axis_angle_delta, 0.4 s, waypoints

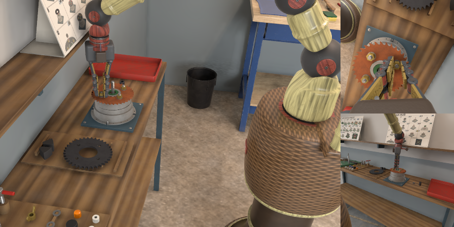R 724 20 123, 1 0 -100, 93 37 1, 16. Base. Camera 373 1166 800, 7 -84 -54, -99 -12 6

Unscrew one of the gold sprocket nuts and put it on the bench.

position: -0.1 0.0 0.1; rotation: 0.01 -0.01 -1.00 12.4; gripper: 3.1
base: 0.0 0.0 0.0
